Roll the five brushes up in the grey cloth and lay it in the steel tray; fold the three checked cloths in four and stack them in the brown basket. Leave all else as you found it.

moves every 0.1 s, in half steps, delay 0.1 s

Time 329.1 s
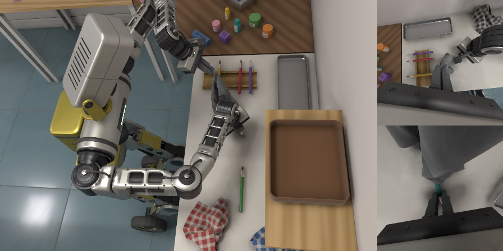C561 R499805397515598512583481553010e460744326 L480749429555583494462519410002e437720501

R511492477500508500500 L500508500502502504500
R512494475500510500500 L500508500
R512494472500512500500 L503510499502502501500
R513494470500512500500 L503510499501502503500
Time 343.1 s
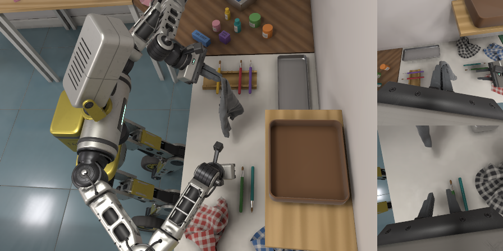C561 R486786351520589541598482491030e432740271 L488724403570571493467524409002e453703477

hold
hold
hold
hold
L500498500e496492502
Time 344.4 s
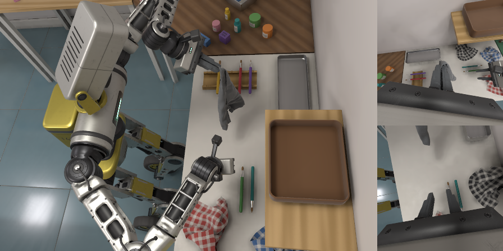C561 R486773351520589541598482491030e432727271 L488710403570571493466524409002e452690477

R500460500e500460500 L500460500e500460500
R500460500e500460500 L500460500e500460500
R500462500e500460500 L500462500e500460500
R500462500e500460500 L500464500e500462500
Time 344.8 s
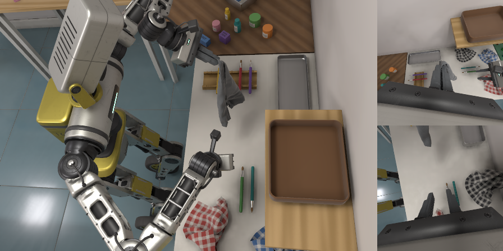C561 R486763351520589541598482491030e432716271 L488700403570571493467524409002e452679477

R500464500e500464500 L500466500e500464500
R500474500e500468500 L500474500e502468501
Re500480500 L500488500e502480501
R500498500
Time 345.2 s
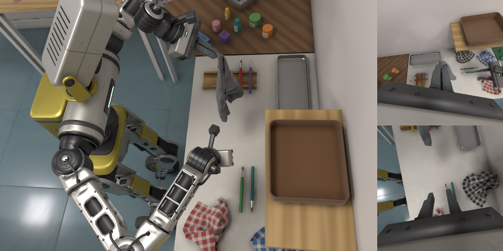C561 R486757351520589541598482491030e432710271 L488694403570571493467524409002e452673477

hold
hold
hold
L500498500
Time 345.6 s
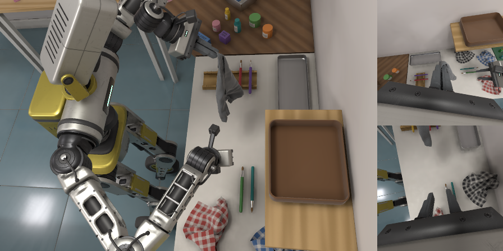C561 R486757351520589541598482491030e432709271 L488694403570571493467524409002e452672477

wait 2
L500500500502502501500
L500502500504506500500
R500502500 L500506500509510501500
R501502503503500499500 L500508500512516503500
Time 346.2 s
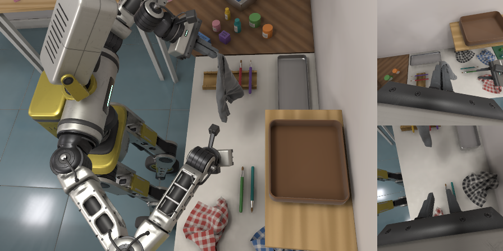C561 R486756351520589541598482491030e432709271 L488694403570571492465525410002e452672477

R501504503 L501510498516522505500
R499504502503500499500 L501510498520526505500
R499504502503500499500 L500512500523528504500
R499504502504500498500 L500514500523528504500
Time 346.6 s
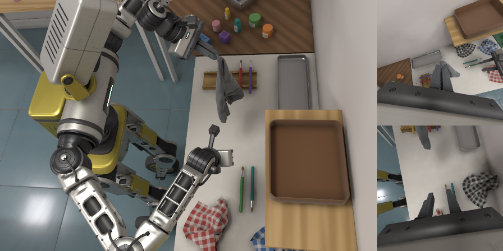C561 R486757351520588542598482490030e431710270 L488696403567574491450534420002e453674478

R500504504504498498500 L500516500522528506500
R500504504 L500514500524528507500
R501504503503500499500 L500514500525530505500
R501504503504500498503 L500514500523530504500
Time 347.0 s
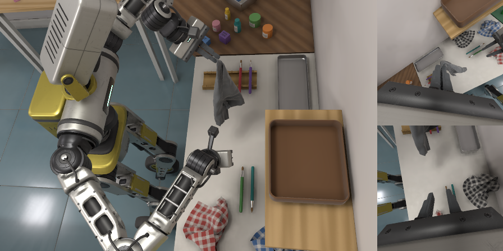C561 R486758352521587544598481491030e431711270 L488699403561578490434544440002e453675478

R501502503504500498500 L500514500522530506500
R498504503503498499500 L500514500522528506500
R499504502503498499500 L500514500523528504500
R501504503503500499500 L500512500525530505500
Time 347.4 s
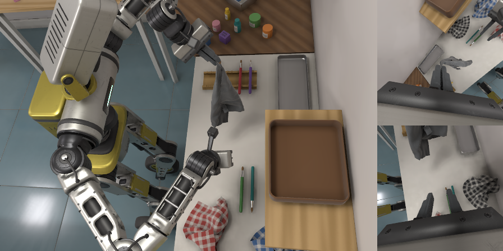C561 R486759352522586547598480491033e430712270 L488702403556582491421550465002e454676477

R501502503504500498500 L500512500525530505500e502496497
R500504504504500498500 L500514500523530504500
R500504504504500500500 L500510500521530503500
R501504503504498500500 L499510502519532504500
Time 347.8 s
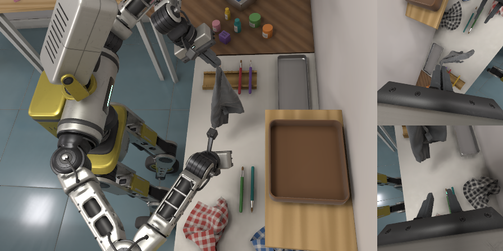C561 R486760353523584549597479490033e429713269 L488705403551586494414551493002e455676476

R501504503 L500510500519532504500
R499504502504500498500 L500508500517532503500
R498504503 L500508500517534503500
R499504502503500499503 L500508500517534503500
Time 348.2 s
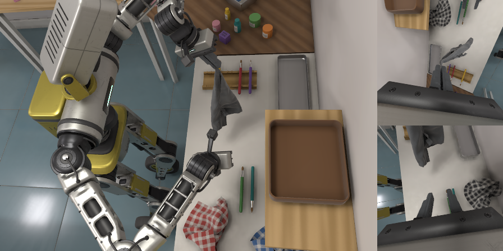C561 R486761354523583551597479491033e428714269 L488707403547588494415547521002e456677476

R501504503503498499500 L500508500517534503500
R501504503504498498500 L500508500517534503500
R501504503 L500508500517534503500
R501504503503500499500 L500508500517534503500e500498500
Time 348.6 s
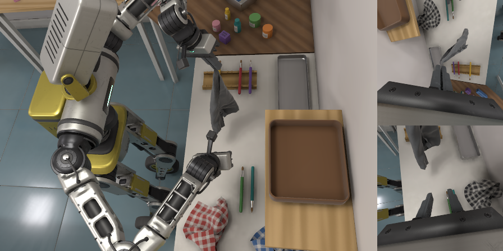C561 R486762354523581553597478491036e428715269 L488709403544590494423541549002e456678476

R500504504503500499500 L500506500517534503500
R498504503504500498500 L500506500517534503500
L500508500517534503500
R499504502503498499500 L500508500515534502500
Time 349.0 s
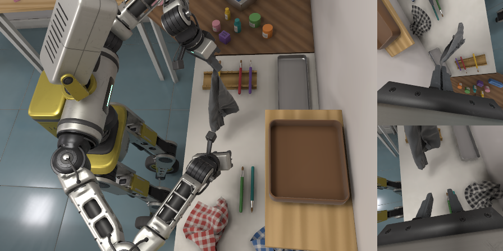C561 R485762355524580555597477490036e427715268 L488711403540592495438531572002e457679475

R500504504504498500500 L500506500515534502500
R501504503505500499500 L500506500516534500500
R501502503504500498500 L500504500516534500500
R500504504 L500504500514534499500
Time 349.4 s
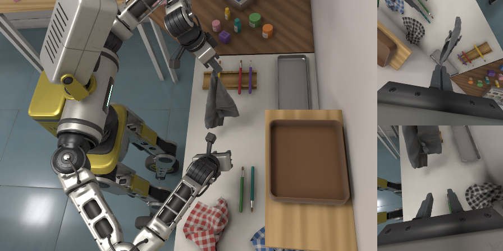C561 R485763356525578558597477490036e426717268 L488712403538593496461520590002e458680474

R500504504503498499500 L500504500513534501500
R501504503504498498500 L500504500513536501500
R499504502504500498500 L500502500514536499500
R499504502503500499503 L500502500514534499500e497496501
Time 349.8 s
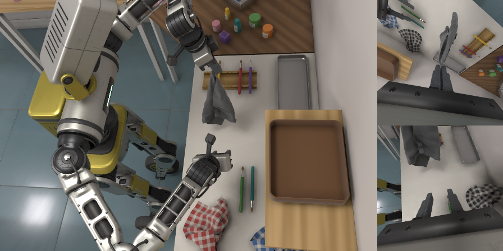C561 R486764356525576560597476491036e426717268 L488713403536593496484511598002e458681474

R501504503503500499500 L500502500513534501500
R501502503504500498500 L500502500513536501500
R501502503 L500504500514536499500
R499504502503498499500 L500504500513536498500
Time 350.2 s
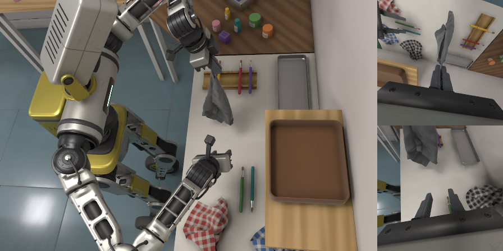C561 R485765357526575561596475490039e426718268 L488714403535594496510500599002e458680474

R498504503504498500500 L500504500512534500500
R501504503 L500502500512532500500
R501502503503500499500 L500502500512528500500
R499502502 L500502500509522501500
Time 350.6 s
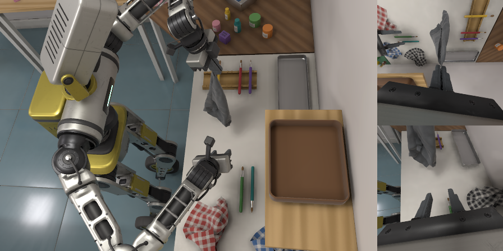C561 R485766358525573563596475491039e425719268 L488714403535594496538490592002e458682474

R499502502501500498500 L500502500507516500500
R499502502501500498500 L500500500504510500500
L500500500502506501500
L500500500500502500500
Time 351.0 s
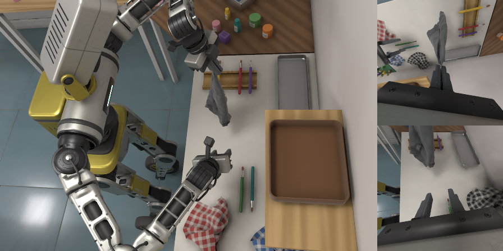C561 R485766358526572564596474490039e425720268 L488715403534594497548486587002e459682473

hold
hold
hold
hold
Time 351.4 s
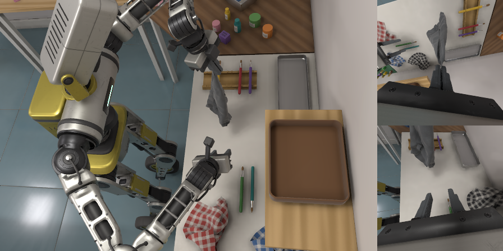C561 R485766358526572564596474490039e425720268 L488715403534594497548486586002e459682474

hold
hold
hold
hold
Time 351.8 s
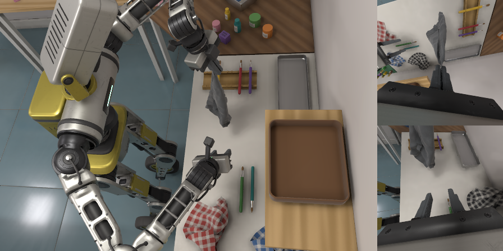C561 R485766358526572564596474490039e425720268 L488715403534594497548486586002e459682474

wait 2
L500500500500498500500
L500500500497492501500
L500500500496486500500
L497500501493482500500
L497500501490476501500e496494502
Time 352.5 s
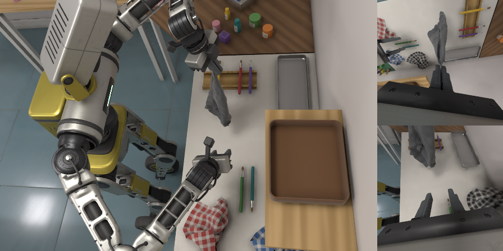C561 R485766358526572564596474490039e425720268 L488715403534594497543487589002e459682474

L497500501488470500500
L497500501487466502500
L498500499487464502500
L498500499487464502500
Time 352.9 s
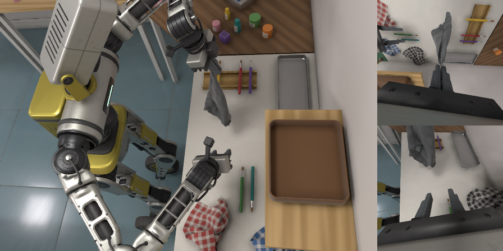C561 R485766358526572564596474490039e425720268 L488715403534594496523495597002e458681474

L497500501488466500500
L497500501488466500500
L497500501487466502500
L497500501487466502500
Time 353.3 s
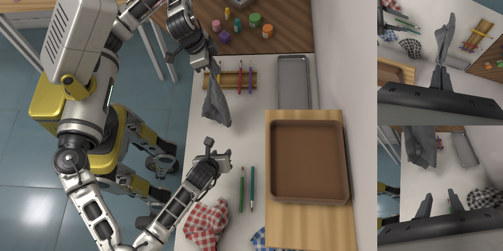C561 R485766358526572564596474490039e425720268 L487715403535594497496505600002e458681474

L497500501487464502500e496492502
L497500501487464502500
L497500501487466502500
L498502499487466502500
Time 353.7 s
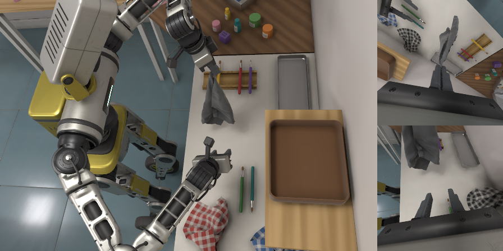C561 R485766358526572564596474490039e425720268 L487715403534594497470514594002e458680474

L498500499487466502500
L497500501488466500500
L497500501488464500500
L499500502487464502500
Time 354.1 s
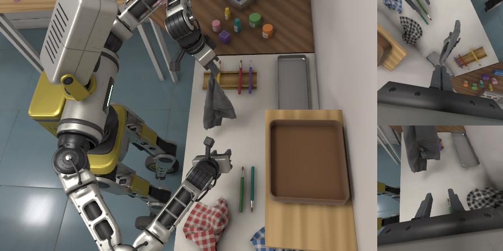C561 R485766358526572564596474490039e425720268 L486715403534594497447522582002e458680475

L500500500487466502500
L498500499487466502500
L498500499487466502500
L500500500487464502500e496492502
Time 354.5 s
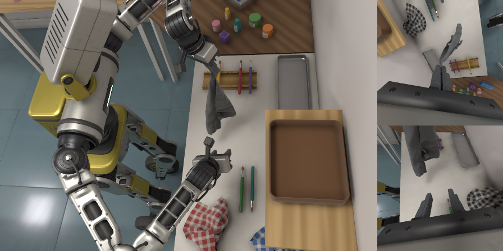C561 R485766358526572564596474490039e425720268 L486715403534594497427529562002e458680475

L500500500488464500500
L500500500488466500500
L500500500487466502500
L500500500486466501500
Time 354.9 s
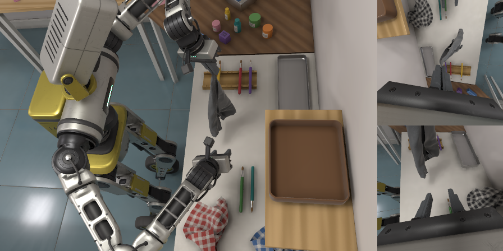C561 R485766358526572564596474490039e425720268 L486715403534594497413533538002e457679475

L500500500486466501500
L500500500487464502500
L500500500487464502500
L500500500487466502500
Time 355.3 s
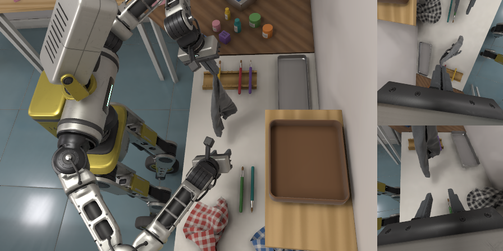C561 R485766358526572564596474490039e425720268 L486715403534594497407534510002e457679475

L500500500487466502500
L500500500488466500500
L500500500488466500500e496492500
L500500500487464502500
